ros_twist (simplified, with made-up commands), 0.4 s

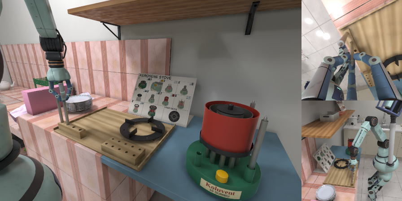R 325 324 191, 0 1 -100, 57 -82 0, 9, tips 0 -11 146, 11 7 146, -11 7 146. Base. Camera -50 -365 406, 83 45 -32, 48 -88 1

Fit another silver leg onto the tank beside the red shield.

twist: {linear: {x: 0.002, y: -0.011, z: 0.143}, angular: {x: 0.00, y: 0.00, z: 0.01}}
gripper: {position: 0.000}
thumb: {thumb_x: 0.000, thumb_y: 0.000, thumb_z: 0.000}
index: {index_x: 0.002, index_y: 0.002, index_z: 0.001}
middle: {middle_x: -0.002, middle_y: 0.003, middle_z: 0.003}
cmd_vel: {linear: {x: 0.000, y: 0.000}, angular: {z: 0.000}}
